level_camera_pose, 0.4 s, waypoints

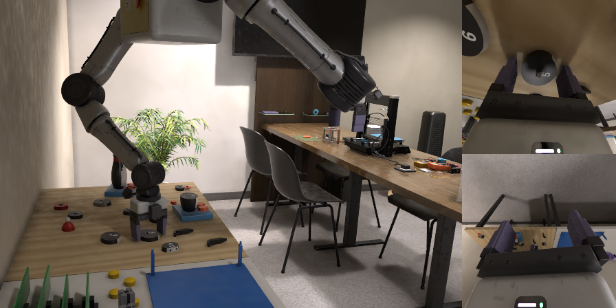R 358 187 1311, 0 100 0, 45 0 -89, 94. L -223 506 1187, 0 100 0, 78 0 63, 71. Base. Camera 1323, 1 22 98, 100 -4 0
R590547578500600500545500411094 L444626547500600500578500563071 B500500500

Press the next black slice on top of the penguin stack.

L444627547500600500578500563031
